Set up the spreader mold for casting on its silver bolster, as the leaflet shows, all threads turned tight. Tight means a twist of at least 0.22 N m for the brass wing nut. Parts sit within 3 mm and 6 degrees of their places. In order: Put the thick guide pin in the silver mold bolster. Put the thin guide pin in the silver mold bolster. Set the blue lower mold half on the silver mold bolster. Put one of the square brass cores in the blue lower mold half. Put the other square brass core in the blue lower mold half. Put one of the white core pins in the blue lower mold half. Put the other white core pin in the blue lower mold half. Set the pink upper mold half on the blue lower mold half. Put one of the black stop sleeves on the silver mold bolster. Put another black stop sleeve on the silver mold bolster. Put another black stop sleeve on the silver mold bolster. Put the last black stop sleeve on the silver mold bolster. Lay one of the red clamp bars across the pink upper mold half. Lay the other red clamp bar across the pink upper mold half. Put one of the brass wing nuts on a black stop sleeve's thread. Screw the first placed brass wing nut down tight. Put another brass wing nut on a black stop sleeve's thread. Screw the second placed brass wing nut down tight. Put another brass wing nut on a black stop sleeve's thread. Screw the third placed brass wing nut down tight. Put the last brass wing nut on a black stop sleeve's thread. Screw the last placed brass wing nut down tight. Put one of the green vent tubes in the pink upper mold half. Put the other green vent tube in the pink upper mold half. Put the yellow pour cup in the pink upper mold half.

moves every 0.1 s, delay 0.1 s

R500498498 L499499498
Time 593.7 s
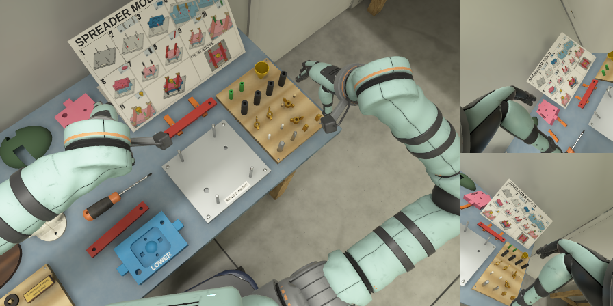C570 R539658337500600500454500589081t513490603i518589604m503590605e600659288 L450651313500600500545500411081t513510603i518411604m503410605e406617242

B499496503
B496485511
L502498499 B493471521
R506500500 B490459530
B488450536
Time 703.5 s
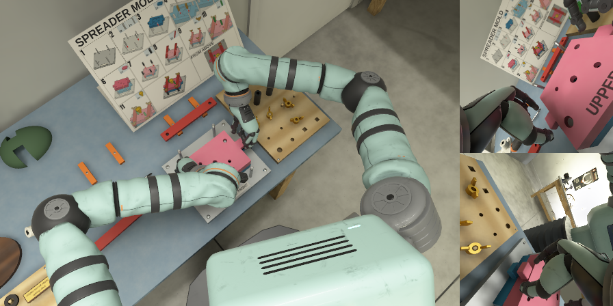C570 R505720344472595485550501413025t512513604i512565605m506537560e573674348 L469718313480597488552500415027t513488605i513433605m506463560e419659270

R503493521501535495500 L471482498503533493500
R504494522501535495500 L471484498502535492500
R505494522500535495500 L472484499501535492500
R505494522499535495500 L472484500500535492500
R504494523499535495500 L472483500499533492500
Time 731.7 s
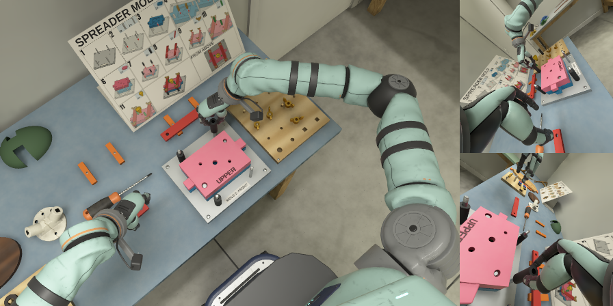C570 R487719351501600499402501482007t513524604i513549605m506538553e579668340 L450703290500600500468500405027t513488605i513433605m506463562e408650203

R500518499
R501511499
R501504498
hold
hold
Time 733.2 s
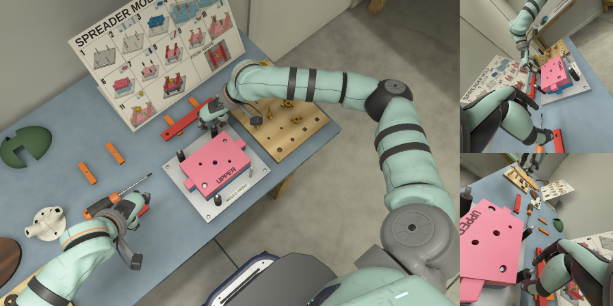C570 R488718352501600500402501482020t513516604i513561605m506537557e580667341 L450703290500600500468500405027t513488605i513433605m506463562e408650203

R525475520m500500505
R534488528
R538498532
R539505533
R540507534501500500500m500500501
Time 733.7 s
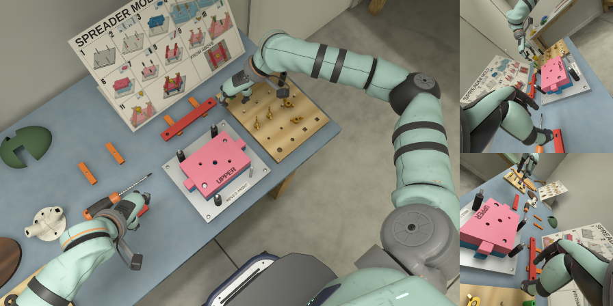C570 R505713367501600499402501482021t513516604i513562605m506537562e592663340 L450703290500600500468500405027t513488605i513433605m506463562e408650203

R539508533
R539508533
R539508533
R539508532
R536508530501500499500
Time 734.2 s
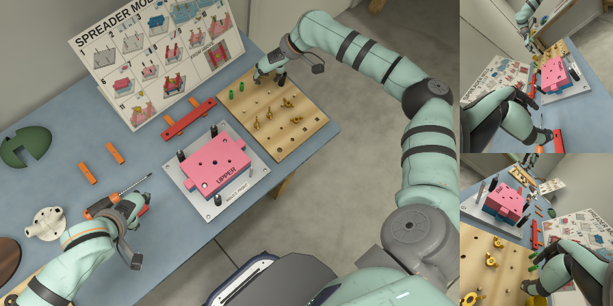C570 R527718386500600500402500481021t513516604i513562605m506537562e596665338 L450703290499600500468500405027t513488605i513433605m506463562e408650203

R526509521
R515509512
R507505504
hold
R500498498
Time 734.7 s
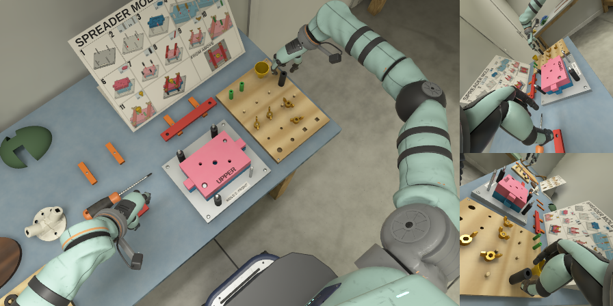C570 R535722393501600500402501481021t513516604i513562605m506537562e594667338 L450703290499600500468500405027t513488605i513433605m506463562e408650203

hold
hold
hold
R499498499
hold
hold
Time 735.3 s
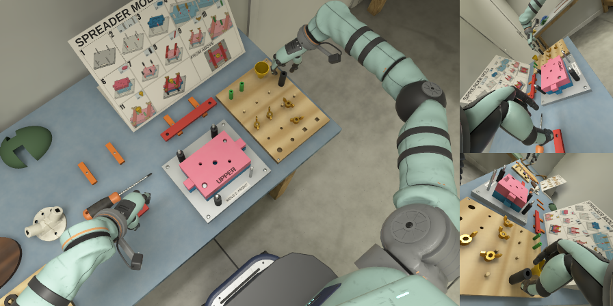C570 R535722393501600501402501482021t513516604i513562605m506537562e594667338 L450703290499600500468500405027t513488605i513433605m506463562e408650203

hold
R500503498t500505500i500496500
R500508498e495502501
R500508498501499500500t500505500
R500507498t500504500i500497500
R500504498500500500500t500504500i500497500
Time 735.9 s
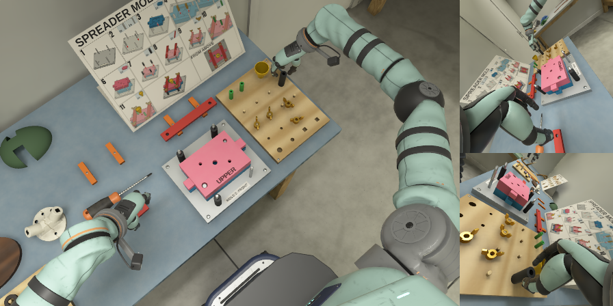C570 R535726393501600501402501481014t513521604i513559605m506537562e593668338 L450703290499600500468500405027t513488605i513433605m506463562e408650203

Rt500504500i500497500
Rt500504500i500497500
Rt500504500i500497500
Rt500504500i500497500
Ri500496500
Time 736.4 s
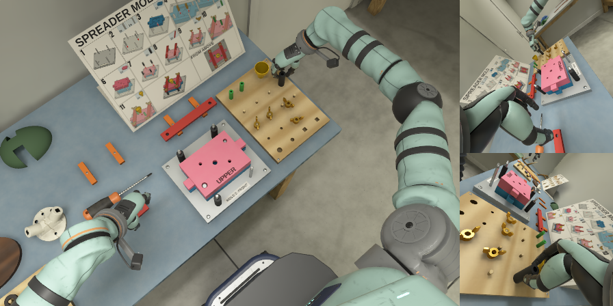C570 R535726393501600501402501481007t513526605i513555605m506537562e593668338 L450703290499600500468500405027t513488605i513433605m506463562e408650203

Rt500503499i500498499
Rt501507497i501494498m500500498
Rt501511496i501491497m500500497
R500497499
R500491499t500509497m500500497
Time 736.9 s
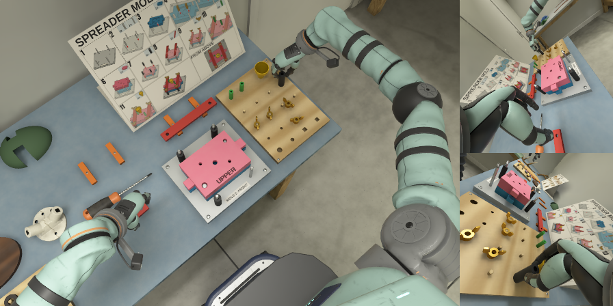C570 R535726393501600501402501481004t513528604i513554605m506537560e593668338 L450703290499600500468500405027t513488605i513433605m506463562e408650203

R500484496m500500497
R496482485500499500500
R492483473500498500500m500500497
R488484461500497500500
R486485453500497500500
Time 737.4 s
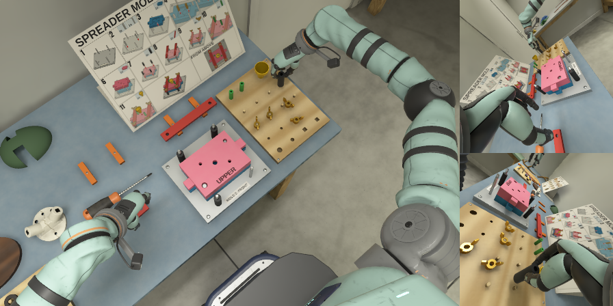C570 R532719385501600502402502479004t513529604i513554605m506537556e602663336 L450703290500600500468500405027t513488605i513433605m506463562e408650203

R485485451499497500500m500500498
R484485451499496501500
R484486450499496501500
R484486450499496501500i502490498m500501498e505489499
R484486451499497500500e503489500
